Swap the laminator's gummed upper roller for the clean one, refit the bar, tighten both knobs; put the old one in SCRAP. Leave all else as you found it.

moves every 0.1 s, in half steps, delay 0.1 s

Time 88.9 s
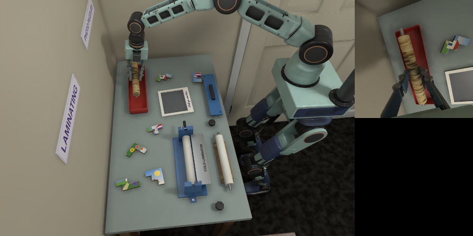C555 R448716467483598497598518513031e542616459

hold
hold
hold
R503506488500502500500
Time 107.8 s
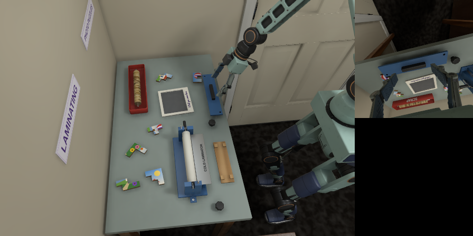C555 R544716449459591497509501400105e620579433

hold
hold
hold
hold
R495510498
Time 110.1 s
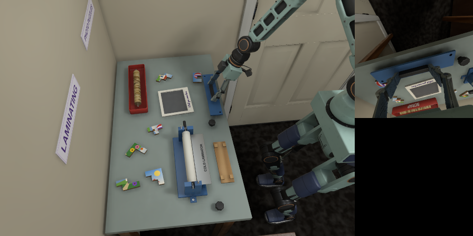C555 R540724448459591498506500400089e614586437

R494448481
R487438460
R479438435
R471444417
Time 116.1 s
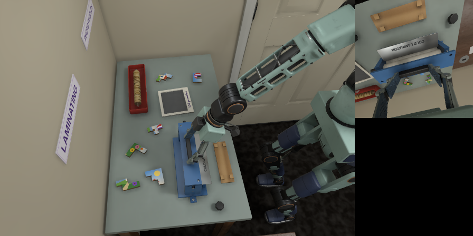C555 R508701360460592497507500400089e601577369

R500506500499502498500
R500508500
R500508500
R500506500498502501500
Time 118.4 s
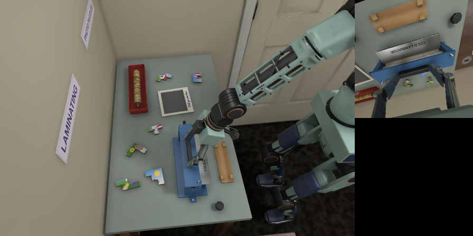C555 R508704360460592499506501400102e599578367

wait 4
R498500501
hold
hold
hold
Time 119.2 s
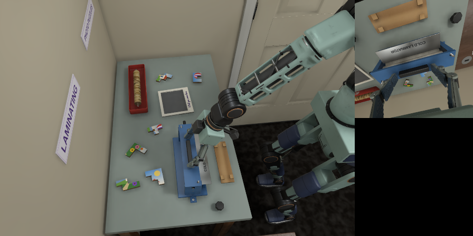C555 R508704360460592499506501400105e599578368

R506486499
R514472503
R522466510504494498500
R527468523507486495460
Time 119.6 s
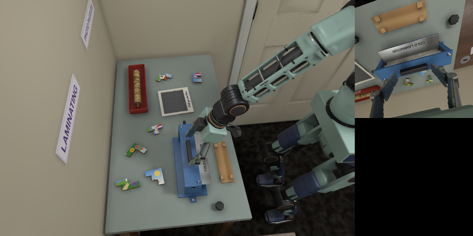C555 R510700360460592499507501400105e602576368

R537482552511470491460
R546500578518454486460
R549516590521444482460
R549528594520440481461
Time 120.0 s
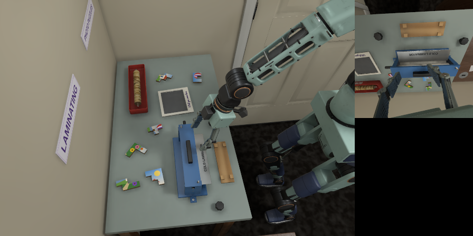C555 R519698373468595499534510406078e606572377

R544536594517438480500
R542544595516436480500
R540550589514436481500
R536552580511438480500
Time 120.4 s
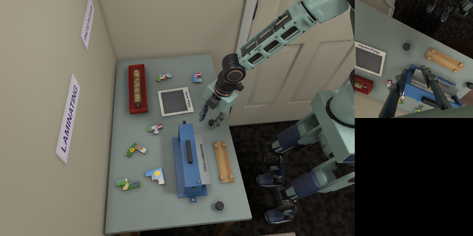C555 R529706393483599499574512434046e604573391

R528554566509438481500
R520550546506442482500
R512538528503456488500
R505524513503472492500
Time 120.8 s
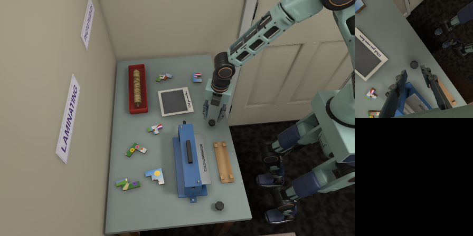C555 R535717406498600499596502473046e596580403

R501512502503486497500
hold
R500500500500500500500
hold
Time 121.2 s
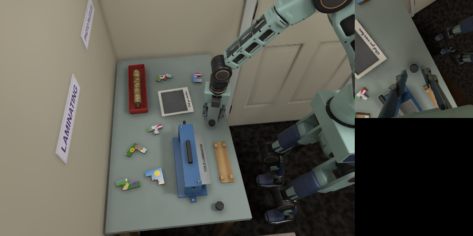C555 R535720407500600500598500483046e593583404

hold
hold
R502510499
R503522501
R501532502
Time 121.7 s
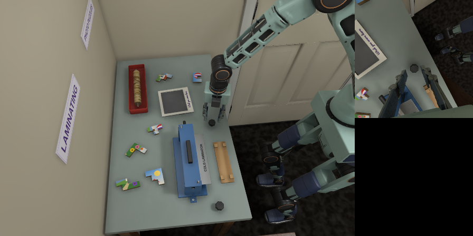C555 R535720407500600500598500482046e593583404

R500536500
R500530500
R500518500
R500510500
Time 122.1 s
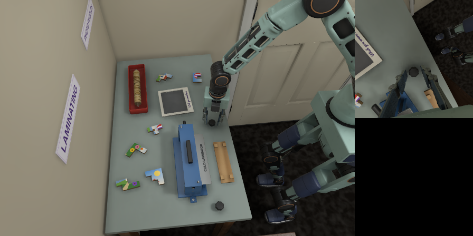C555 R535727407500600500598500482046e589587405

hold
hold
R500498500500500500472
hold
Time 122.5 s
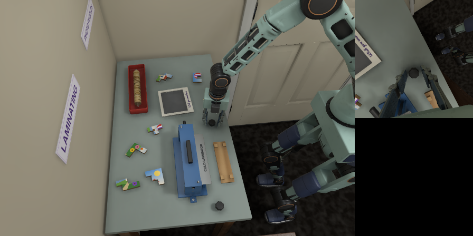C555 R535729407500600500598500482046e589588405

R500500500
hold
hold
hold
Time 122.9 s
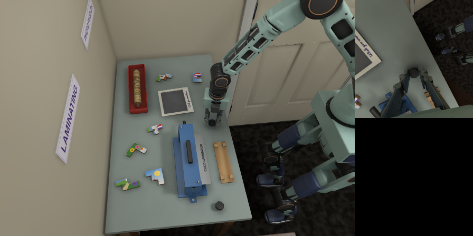C555 R535729407500600500598500482028e589588405

hold
hold
R500488500
R497470499500498500500
R491446493500486500500
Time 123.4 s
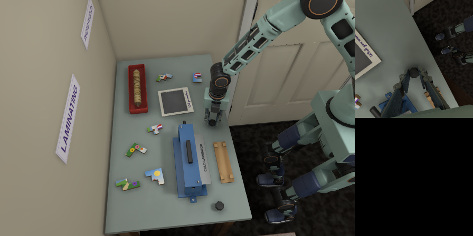C555 R535728407500600500598500482028e589587405

R479428487500470500500
R463418479500444500500
R451422471500424500500
R441430469499418498500
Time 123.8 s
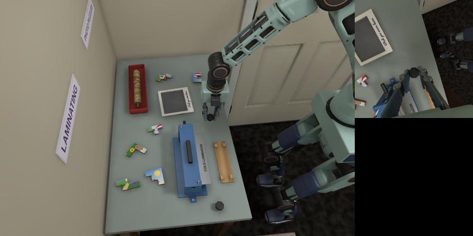C555 R530713404500600500600500507028e595582405

R435436465500414500500
R429442461500412500500
R426448458501412502500
R426464460501410502500
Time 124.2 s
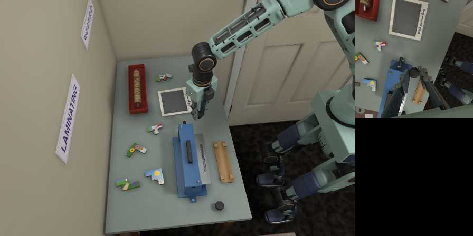C555 R516698397501600500576500565028e592585407

R434482463500410500500
R449506472500414500500
R465522480501422502500
R483524490499440503500
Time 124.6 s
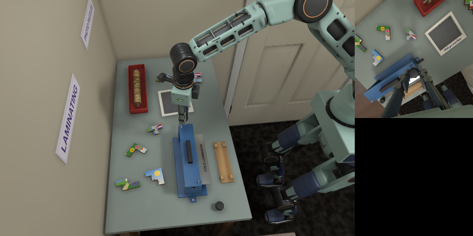C555 R502694389501600500518500598028e583595407

R492520497499460503500
R498512501500482500500
R502504499500494500500
hold
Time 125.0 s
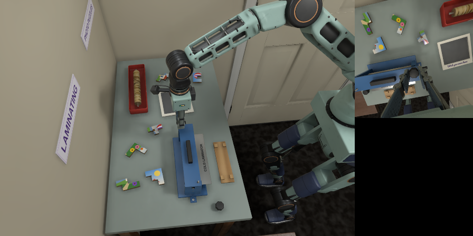C555 R500698388500600500486500599028e580599409

hold
hold
hold
R500504500
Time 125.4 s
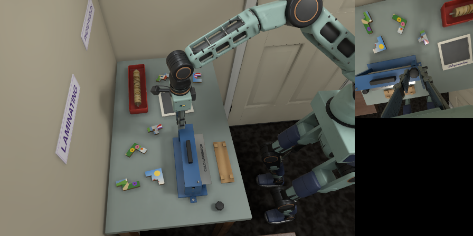C555 R500698388500600500485500599028e581599409

R500508500
R500508500
R500508500
R500508500
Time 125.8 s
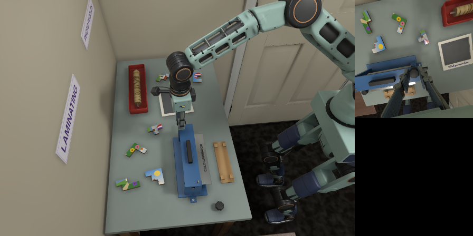C555 R500700388500600500485500599028e580599409

R500512500
R500514500
R498502501
R500502500
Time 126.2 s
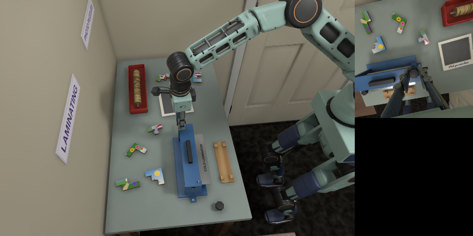C555 R500700388500600500485500599028e580599409

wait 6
R500504500
hold
R500506500
hold
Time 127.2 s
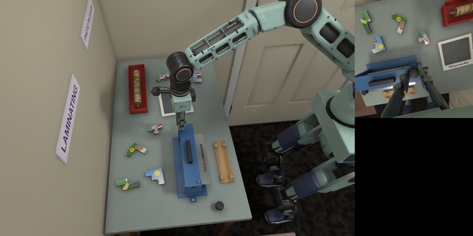C555 R500700388500600500485500599028e580599409

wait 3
R502506499
hold
R499504498
hold
R499506498
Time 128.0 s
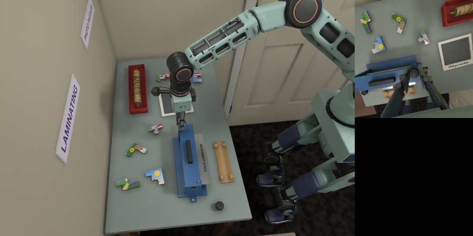C555 R500700388500600500485500599028e580599409

R497506499
R496506502
hold
R499506503
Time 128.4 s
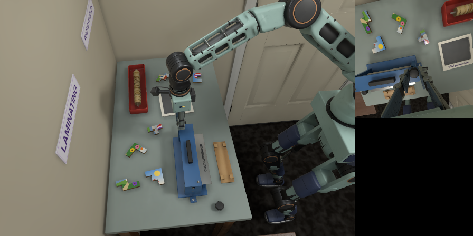C555 R500700388500600500485500599028e580600409

hold
R502504504
hold
R503506503
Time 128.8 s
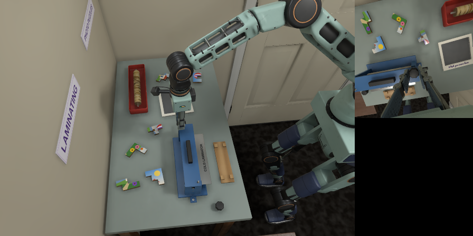C555 R500700388500600500485500599028e580599409

R505506502
hold
R504506498
R503506497
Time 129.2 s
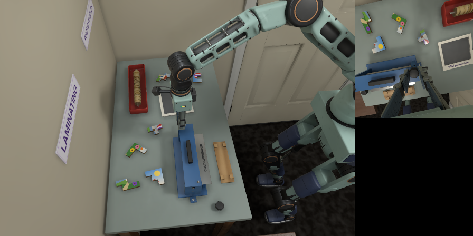C555 R500700388499600500485500599028e581599409

R502506495
R500506496
R498502496
R499500498
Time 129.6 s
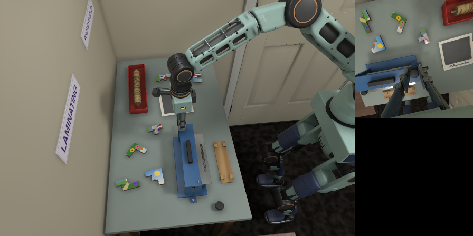C555 R500701387500600500485500599028e580599409

R499502498
R499506498
R500508500500500500500
hold
R499504498502500499500
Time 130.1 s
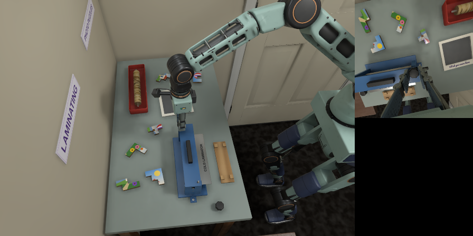C555 R500702388500600500485500599028e580599409

hold
R500506500
R500508500
R500508500500500500500
hold
R501506502499500498500
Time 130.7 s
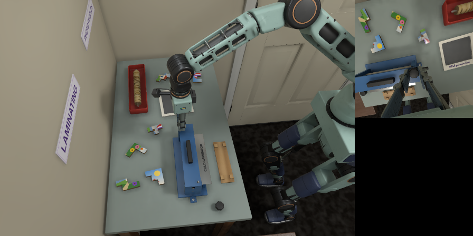C555 R500702387500600500485500599028e580600409

hold
R500500500500500500500
hold
hold
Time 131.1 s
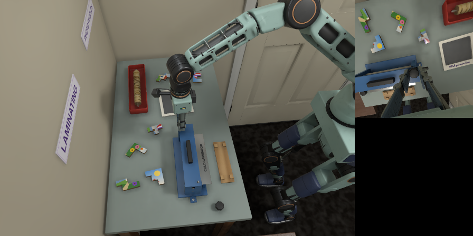C555 R500702388500600500485500599028e580600409

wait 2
R500500500500546500500
R498500501500592500500
R500500500500606500500
R500500500500608500500
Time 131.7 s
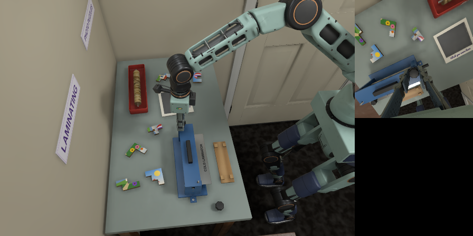C555 R500702388501600500520500598028e580599406

R500500500500610500500
R500500500500612500500
R500500500500608500500
R500500500500608500500
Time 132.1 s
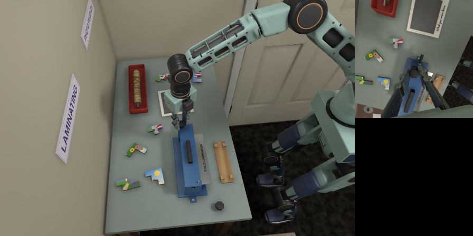C555 R501702388501600500586499551028e580596400

R500500500500610500500
R500500500500610500500
R500500500500608500500
R500500500500608500500
